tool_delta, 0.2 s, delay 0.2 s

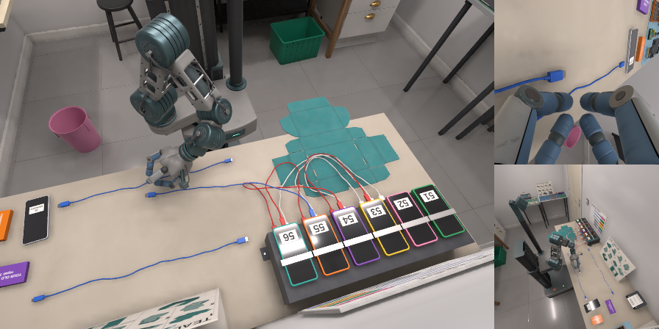R -289 776 399, -75 64 -17, -60 -54 59, 19, tips 0 -19 157, 19 0 157, 0 19 158, -19 0 158. Base. Camera 1668, 2 86 50, 100 -2 0

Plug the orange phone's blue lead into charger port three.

R501461531495495505484t500502501i497500500m500498500r503500500 B500500500
